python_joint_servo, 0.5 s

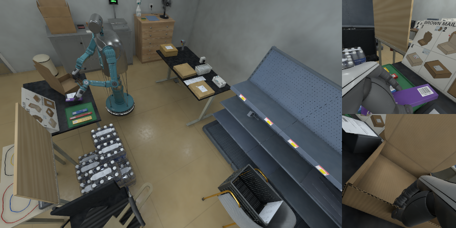R joints 30 22 -58 104 8 -69 50, 440 -44 814, -1 8 -100, 97 23 1, 0, tips 13 44 123, 21 53 125, 5 58 123. L joints 6 22 -12 105 -21 -64 113, 526 340 863, 68 -18 -71, -27 -96 -1, 19, tips 16 -23 124, 15 -71 125, 7 -44 68. Torso joints 351. Base. Camera 312 1677 2104, -42 -46 -78, -85 50 16
right.servo_j([0.520, 0.384, -1.006, 1.807, 0.142, -1.196, 0.874])
right.gripper.move(0.000)
right.move_thumb(0.013, 0.044, 0.123)
right.move_index(0.021, 0.053, 0.125)
right.move_middle(0.005, 0.058, 0.123)
left.servo_j([0.108, 0.378, -0.205, 1.828, -0.373, -1.114, 1.972])
left.gripper.move(0.019)
left.move_thumb(0.016, -0.023, 0.124)
left.move_index(0.015, -0.071, 0.125)
left.move_middle(0.007, -0.044, 0.068)
torso.move(0.351)
base.move(0.000, 0.000, 0.000)

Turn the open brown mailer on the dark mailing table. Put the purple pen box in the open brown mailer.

right.servo_j([0.373, 0.174, -0.984, 1.796, -0.168, -1.346, 1.197])
right.move_thumb(0.023, 0.077, 0.103)
right.move_index(0.019, 0.027, 0.111)
right.move_middle(0.004, 0.047, 0.118)
left.servo_j([0.120, 0.399, -0.246, 1.873, -0.299, -1.092, 1.888])
left.gripper.move(0.004)
left.move_thumb(0.017, -0.028, 0.123)
left.move_index(0.015, -0.066, 0.124)
left.move_middle(0.006, -0.044, 0.067)
